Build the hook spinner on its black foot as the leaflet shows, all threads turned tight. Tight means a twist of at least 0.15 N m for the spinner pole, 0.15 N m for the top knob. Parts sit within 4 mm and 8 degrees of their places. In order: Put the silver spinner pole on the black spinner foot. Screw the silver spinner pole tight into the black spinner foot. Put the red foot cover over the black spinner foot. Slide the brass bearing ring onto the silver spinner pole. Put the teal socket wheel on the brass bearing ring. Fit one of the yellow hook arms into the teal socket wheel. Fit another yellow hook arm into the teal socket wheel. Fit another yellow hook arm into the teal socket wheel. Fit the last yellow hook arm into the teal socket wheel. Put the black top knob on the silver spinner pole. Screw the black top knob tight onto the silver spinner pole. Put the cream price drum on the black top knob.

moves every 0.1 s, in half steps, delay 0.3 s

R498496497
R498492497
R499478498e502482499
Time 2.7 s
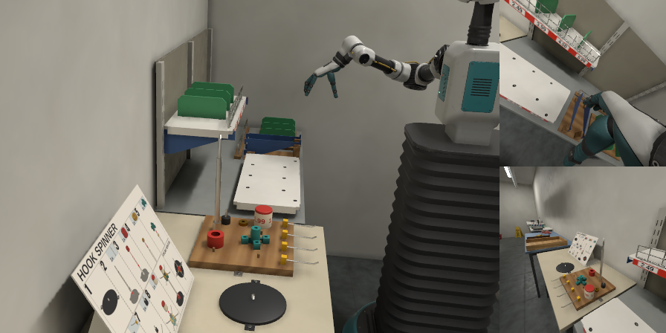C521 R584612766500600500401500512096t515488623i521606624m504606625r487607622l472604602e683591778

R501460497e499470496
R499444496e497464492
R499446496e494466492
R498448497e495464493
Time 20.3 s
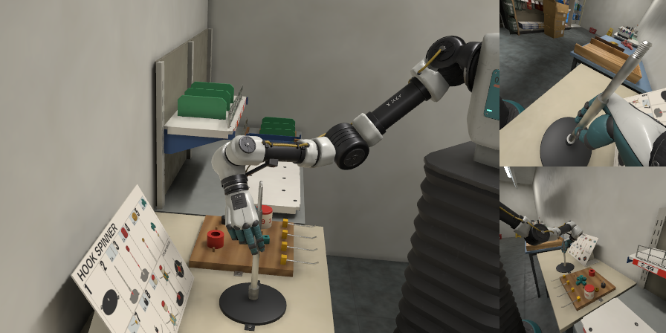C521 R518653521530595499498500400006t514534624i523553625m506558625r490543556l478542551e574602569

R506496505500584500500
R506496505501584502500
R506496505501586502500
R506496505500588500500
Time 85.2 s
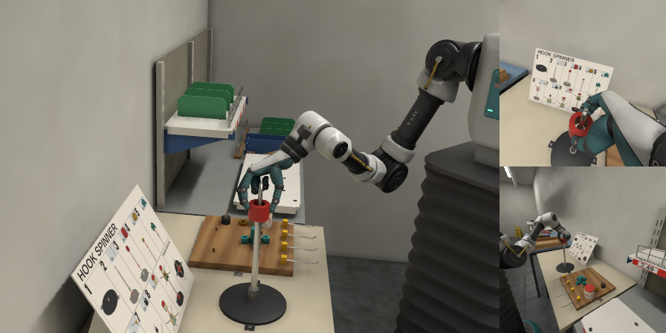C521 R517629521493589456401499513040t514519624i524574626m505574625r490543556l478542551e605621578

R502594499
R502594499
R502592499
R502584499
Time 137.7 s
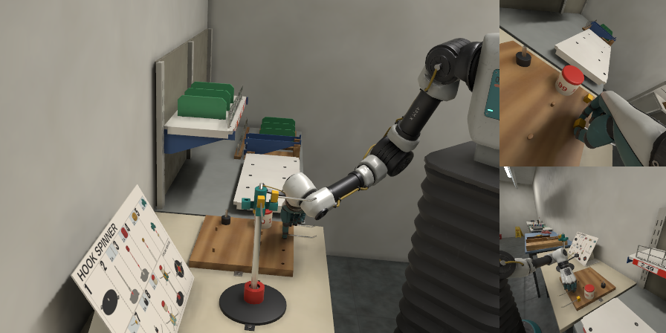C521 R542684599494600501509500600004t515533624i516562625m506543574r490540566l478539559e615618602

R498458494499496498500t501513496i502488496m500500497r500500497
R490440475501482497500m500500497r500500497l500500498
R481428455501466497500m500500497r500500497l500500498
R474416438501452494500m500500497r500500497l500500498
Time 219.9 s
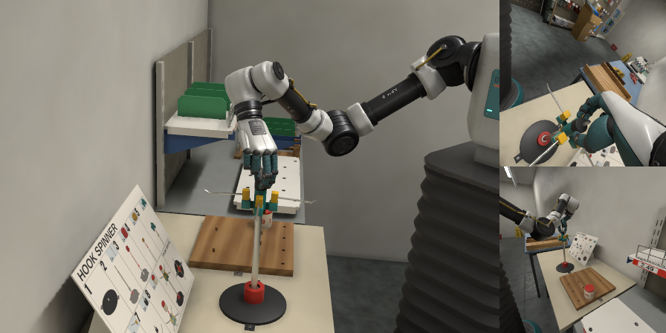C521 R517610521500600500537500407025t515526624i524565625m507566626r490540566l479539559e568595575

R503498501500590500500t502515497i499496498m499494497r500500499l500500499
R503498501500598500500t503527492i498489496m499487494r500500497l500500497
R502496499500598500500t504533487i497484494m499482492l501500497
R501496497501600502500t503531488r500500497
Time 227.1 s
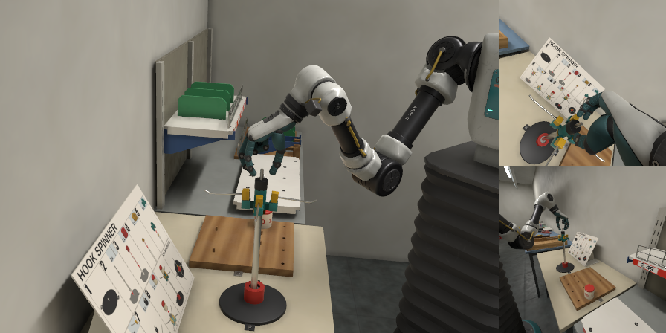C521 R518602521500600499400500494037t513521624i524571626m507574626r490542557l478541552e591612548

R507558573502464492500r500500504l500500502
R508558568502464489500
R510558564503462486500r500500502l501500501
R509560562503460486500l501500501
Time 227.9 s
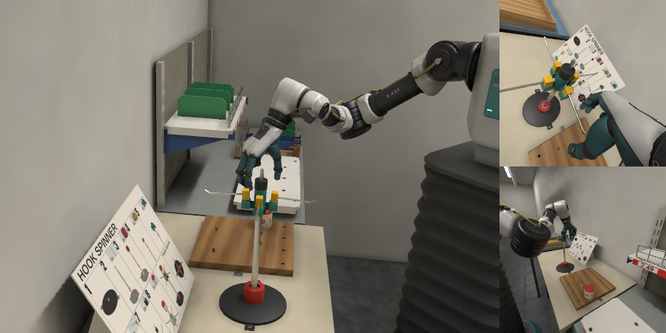C521 R520622549514599506417515447069t515505624i524589625m507589625r490540565l479540558e585596613

R494562577489464491500
R497556577489468495500
R502552577491470497500
R506548579490470500500
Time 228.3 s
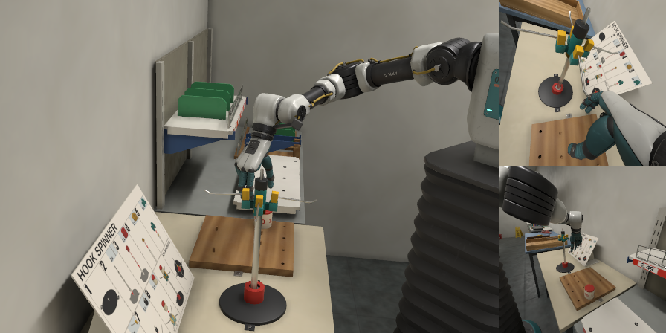C521 R519637566522597508438520424069t515505624i524589625m507589625r490540566l479539559e583571630

R512548581489472502500
R515546585490472507500
R518544590491472508500
R522542592492474513500
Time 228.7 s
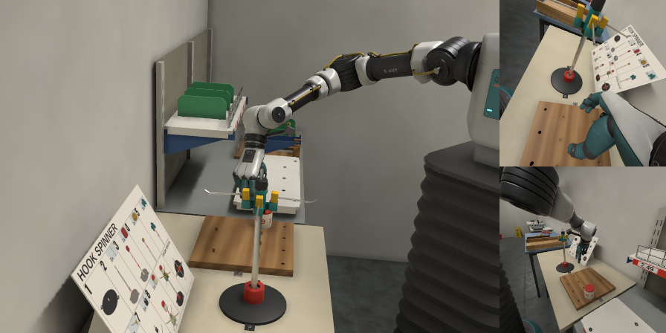C521 R519649582522597505457515411069t515505624i524589625m507589625r490540566l479539559e583565632

R526538594492476517500
R528536597495476521500
R526534587496480519500
R518536558499486516500
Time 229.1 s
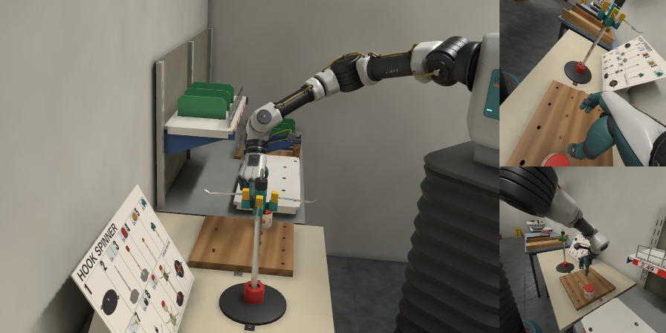C521 R522659602514599502474506404069t515505624i524589625m507589625r490540566l479539559e584565633

R513530530500492510500
R507514507
hold
R501494497500500500500
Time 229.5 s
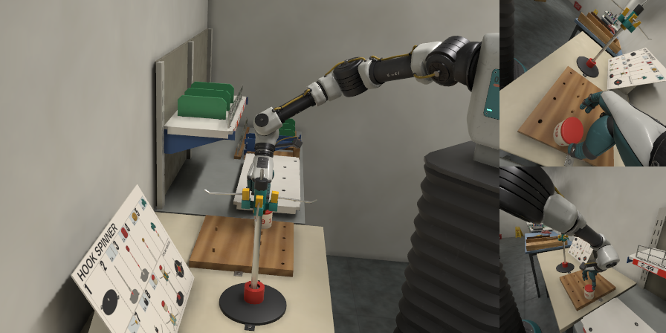C521 R526668618501600500486500401069t515505624i524589625m507589625r490540566l479539559e587568634

hold
hold
hold
hold
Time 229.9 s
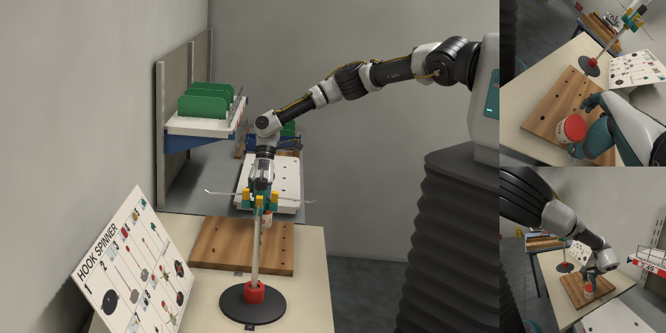C521 R526669619500600500487500401069t515505624i524589625m507589625r490540566l479539559e588571634

R504494495
hold
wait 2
R502510499
R500526500
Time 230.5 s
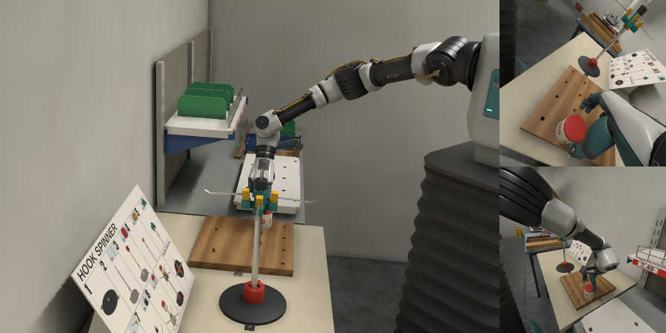C521 R526669619500600500487500401069t515505624i524589625m507589625r490540566l479539559e588571634

R501534497
R502532496
R502518496
hold
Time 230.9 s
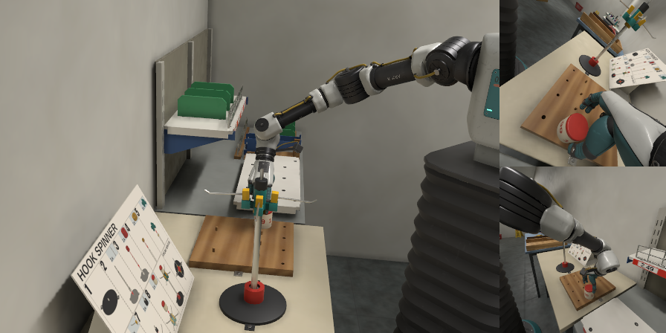C521 R526672619500600500486500401069t515505624i524589625m507589625r490540566l479539559e589575632

hold
hold
Rt500505500i500495500m500495500
R502496496
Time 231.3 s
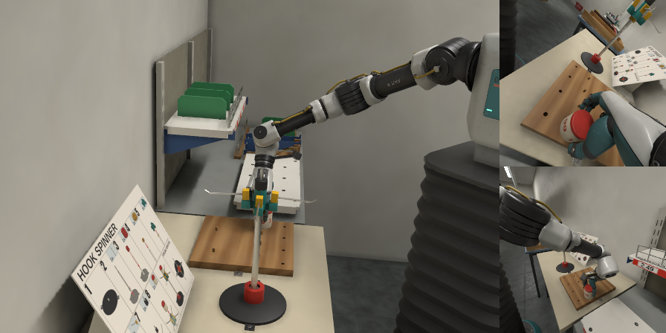C521 R526677619500600500487500401069t515505624i524589625m507589625r490540566l479539559e589582629

Rt500505500i500495500m500495500
Rt500504500i500495500m500495500
Rt500504500i500495500m500495500
Rt500504500i500495500m500495500
Rt500504500i500495500m500495500
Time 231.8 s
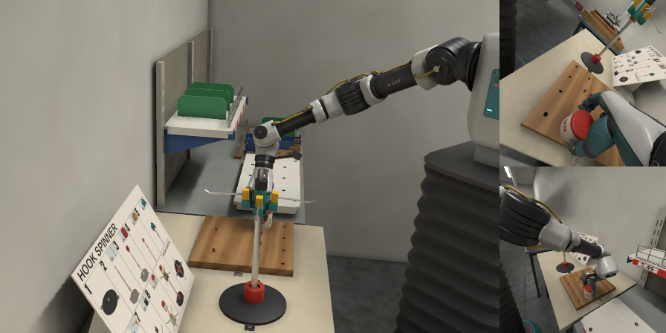C521 R526677619500600500487500401060t515509624i524584625m507584625r490540566l479539559e589582629

Rt500504500i500495500m500495500
Rt500499500i500498500m500499500
Rt500506500i499498500m500498499r500500499
Rt501514498i499496499m500495498r500500497l500500498
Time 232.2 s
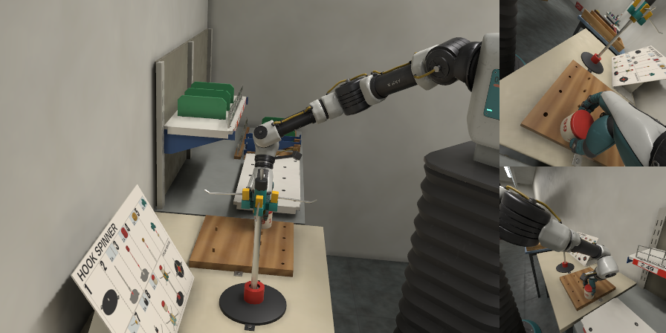C521 R526677619500600500487500401051t515513624i524578625m507579625r490540566l479539559e589582629

Rt501520497i499493499m499492498l501500497
R501484497t501517497i499492499r500500497
R500462493502498499500t501518497i499490499m500490498r500500497l501501497
R495440475501496494500r500500497
R486424449499492488500r500500497l500501498
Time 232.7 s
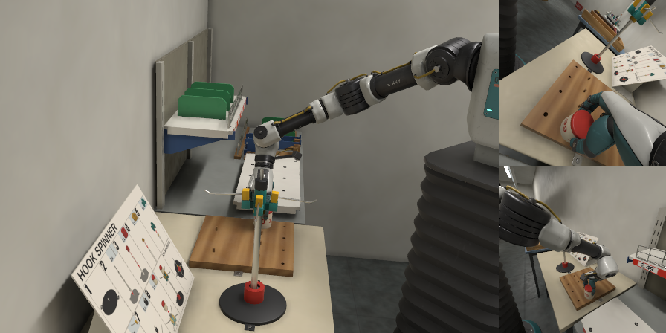C521 R526677619500600500487500401047t515515624i524577625m506578625r490540564l479539558e589582629

R480414429500488486500r500500497l500500498
R476406419500488486500
R477404417500488486500r500501498l500501498
R479404420501490487500
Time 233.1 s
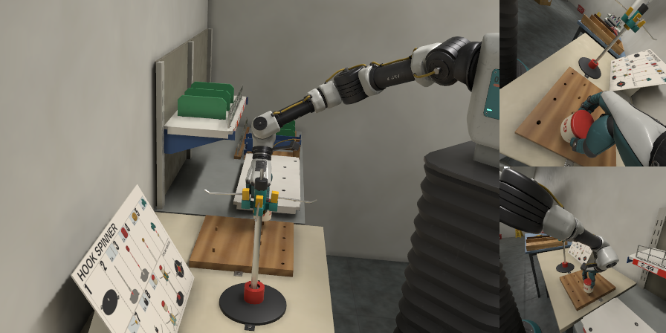C521 R524667614504600500490501401047t515515624i524576625m506577625r490540560l479540555e587573632

R482404420502492489500
R483402422502494492500r499501499l500501499
R484402421
R487404421502498499500
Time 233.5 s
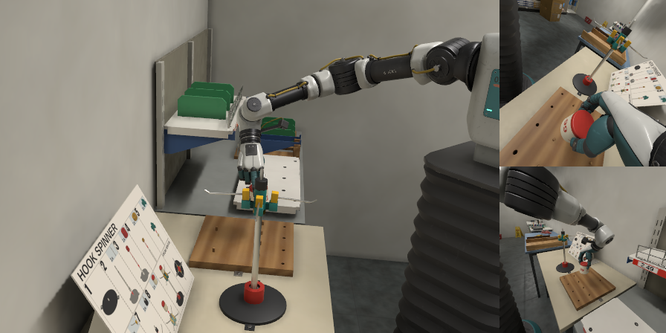C521 R519647597514599501499502400047t515515624i524576625m506577625r491541558l479541552e582567631

R490404419r500501499
R491402416501500504500
R494406414500502507500
R499410413500504507500
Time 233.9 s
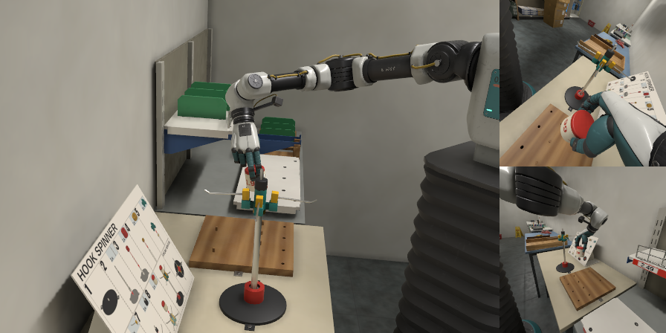C521 R515627580518598504502503400047t515515624i524576625m506577625r490541557l478542551e578566627

R501416410500506507500
R503420406500508510500
R508426399499508513500
R514434393499510513500
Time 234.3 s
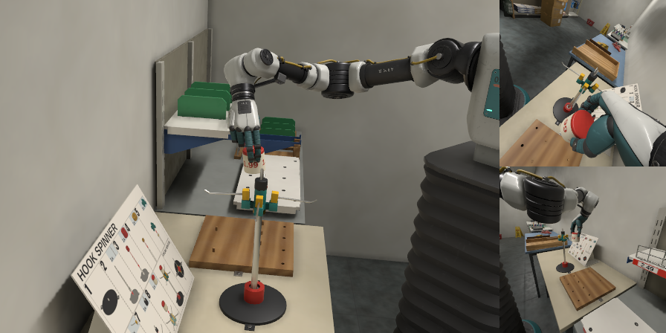C521 R513607562514599504501504400047t515515624i524576625m506577625r490542556l478542551e573570620

R518448388498510511500
R522462388497510509500
R521482408496508508500
R516506438496506505500
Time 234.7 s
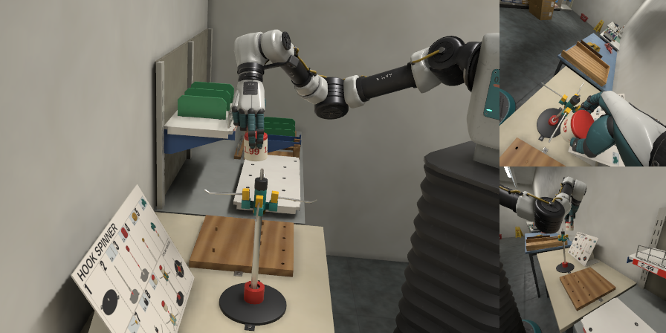C521 R514591541506600503494503400047t515515624i524576625m506577625r490542556l478542551e567581603

R510516469
hold
hold
hold
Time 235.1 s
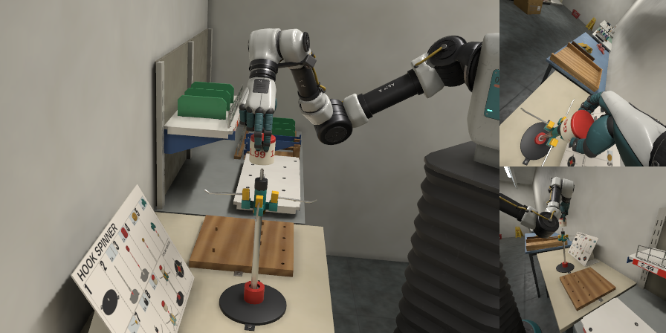C521 R517588521501600501488501401047t515515624i524576625m506577625r490542556l478542551e566591581

hold
hold
hold
R504498499
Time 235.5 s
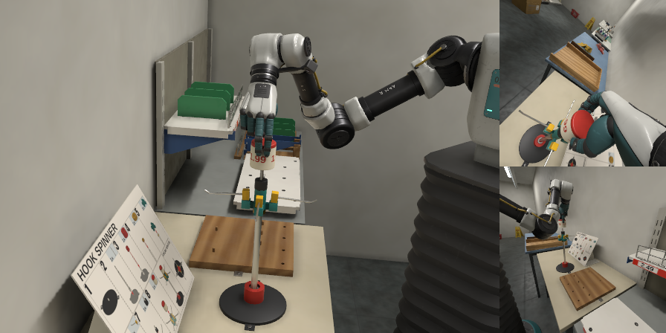C521 R517589520500600500487500401047t515515624i524576625m506577625r490542556l478542551e567592580

hold
hold
hold
R503498501
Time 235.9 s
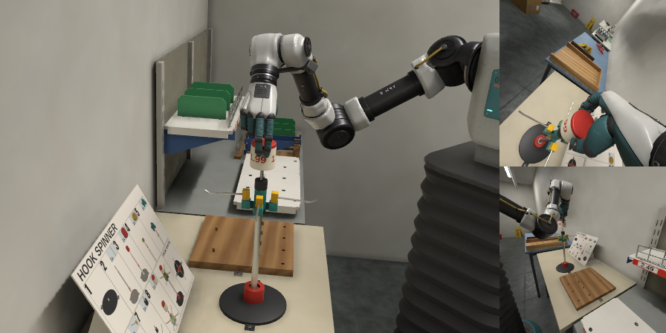C521 R518589520500600500487500401047t515515624i524576625m506577625r490542556l478542551e567592580

R504502502
R504504502
R504506502
R503506501
R503506501
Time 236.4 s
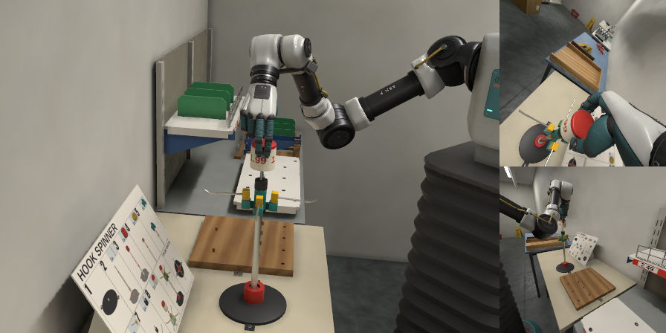C521 R518590520501600500487500401047t515515624i524576625m506577625r490542556l478542551e567592580

R503506498
R503508501
R503508501
R503506501
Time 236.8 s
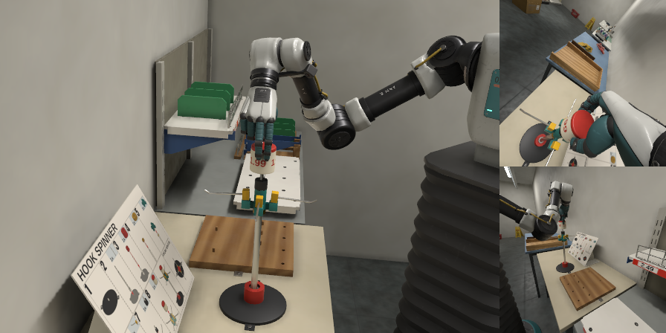C521 R518592521500600500488500401047t515515624i524576625m506577625r490542556l478542551e568593581

R504506499
R504506499
R504506499
R503506501
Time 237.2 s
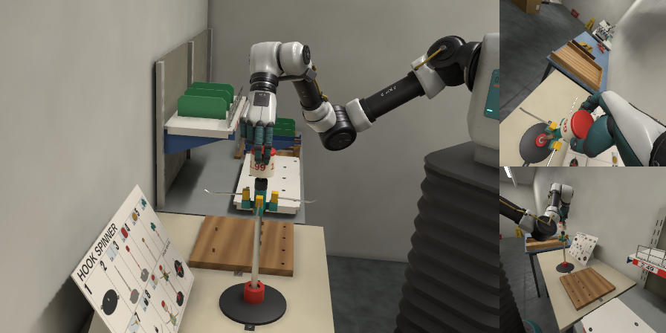C521 R518594521500600500487500401047t515515624i524576625m506577625r490542556l478542551e568594582

R503506501
R503508501
R504506499500500500500
hold
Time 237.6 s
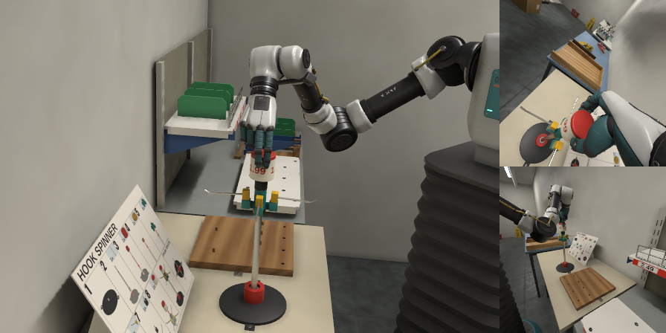C521 R518596521500600500488500401047t515515624i524576625m506577625r490542556l478542551e569595583

R503496501
hold
hold
hold
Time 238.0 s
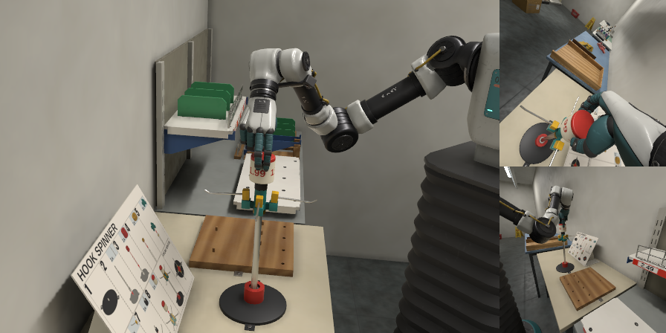C521 R518598521500600500488500401047t515515624i524576625m506577625r490542556l478542551e570596583

hold
hold
Rt501511499i499494499m500494499
R504492499t500502500i500499500m500499500
R504476499t500498500i500502500m500502500
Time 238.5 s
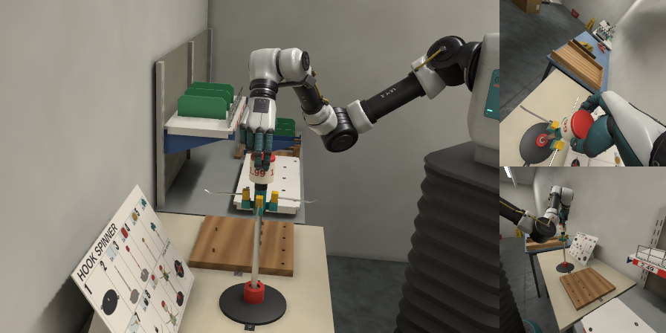C521 R518598521501600500488500401047t515515624i524576625m506577625r490542556l478542551e570595583

R504458499t500496500i500504500m500504500
R509446499t500493500i500509500m500508500r500499501l500499501
R521444495t500483500i500518500m500518500r500497503l500500503
R554460490t500486500m500515500r500499506l500498505
R587480486r500499505l500499503
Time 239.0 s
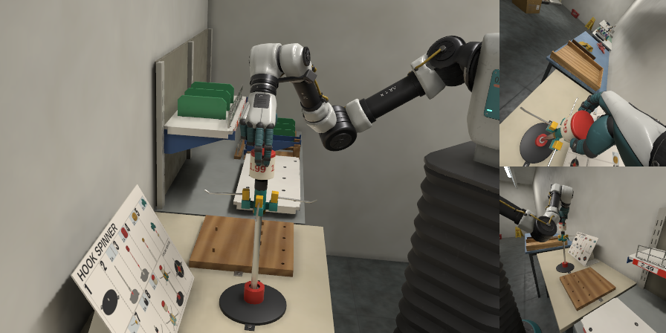C521 R518594521501600500487500401051t515513624i524579626m506580625r490542556l478542551e568594582

R600492487m500502500l501498504
R597494489r500500502
R576496491r500500502l501499503
R553496493r500500502
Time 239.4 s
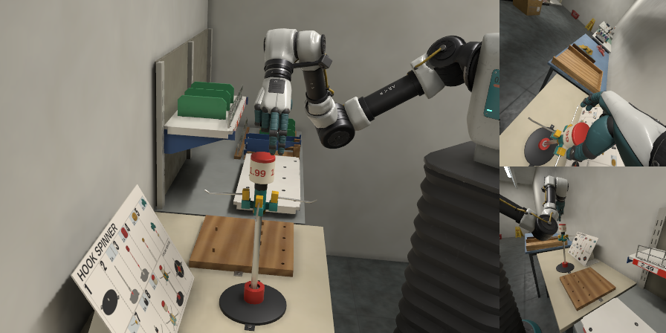C521 R528586519500600500487500401084t514498625i524596626m507596626r490540561l478540555e568593583

R525498495r500500502l500500502
R509498496l500500501
Rr500500501
hold
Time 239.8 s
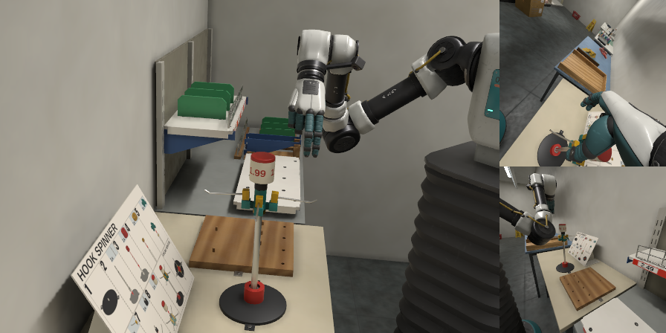C521 R544585518500600500487500401085t514497624i524596626m507597626r490540564l479539559e572597586

hold
hold
hold
hold
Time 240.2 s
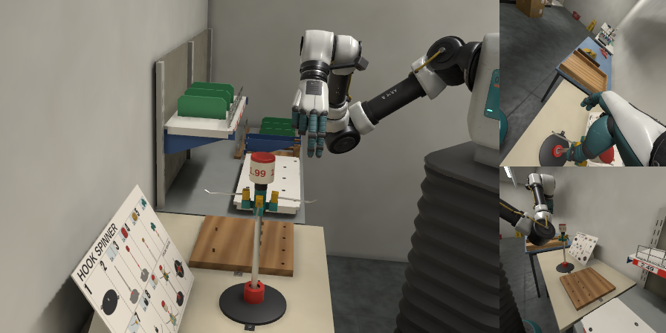C521 R545585517500600500488500401085t514497624i524596626m507597626r490540566l479539560e572597586

hold
hold
hold
hold
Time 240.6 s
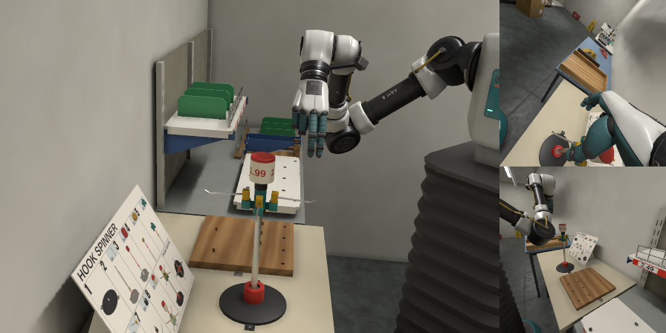C521 R545585517501600500488500401085t514497624i524596626m507597626r490540566l479539560e572597586

hold
hold
hold
hold
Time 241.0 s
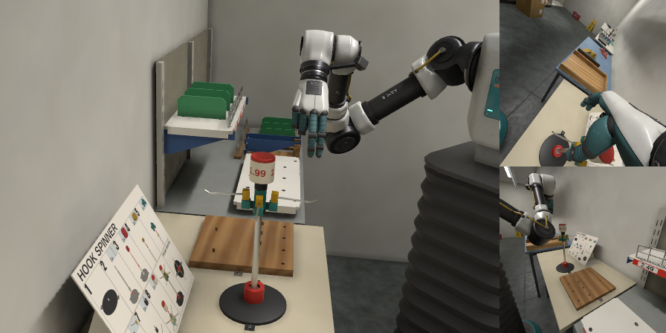C521 R545585517501600500488500401085t514497624i524596626m507597626r490540566l479539560e572597586

done
